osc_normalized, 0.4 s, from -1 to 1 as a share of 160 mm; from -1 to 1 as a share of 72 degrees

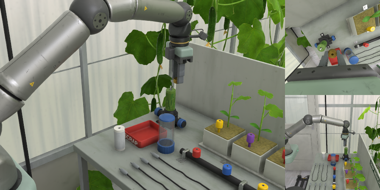R 707 -16 205, 1 0 -100, -33 -95 0, 27. Base. Camera -135 -781 653, 60 68 -41, 75 -66 0

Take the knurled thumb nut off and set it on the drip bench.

[-0.130, -0.357, -0.378, 0.000, 0.002, -0.010, 1.00, 0.000, 0.000, 0.000]
